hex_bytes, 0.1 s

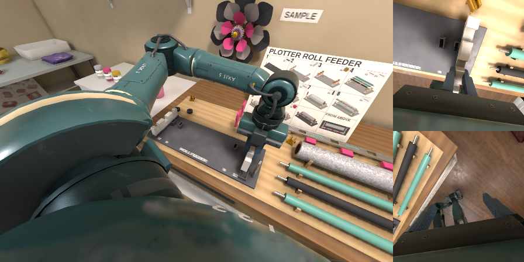R 440 254 -140, -1 100 0, 35 0 -94, 110. L 167 354 260, -3 100 -4, 87 0 -50, 18. Base. Head 50 45. Camera 1296, 0 71 71, 100 0 0

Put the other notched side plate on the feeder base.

8008008008008008000007EE80680E800800800FFF800800800800800
